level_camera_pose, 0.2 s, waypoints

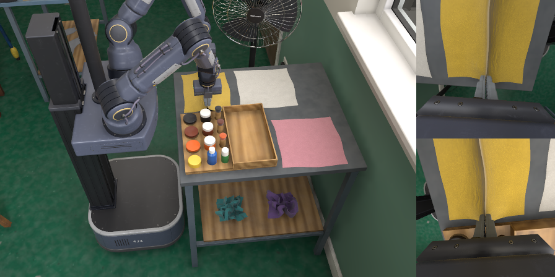R -13 1195 1224, -1 100 9, 100 0 9, 2. L -33 1197 1446, 1 100 -8, -100 0 -9, 2. Base. Camera 1238, -1 76 65, 100 1 0
R497799556499600509600500509002 L492799612501600492400500491002 B500500500

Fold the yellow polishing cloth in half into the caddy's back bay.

R497792556499600509600500509004 L492792612501600492400500491004
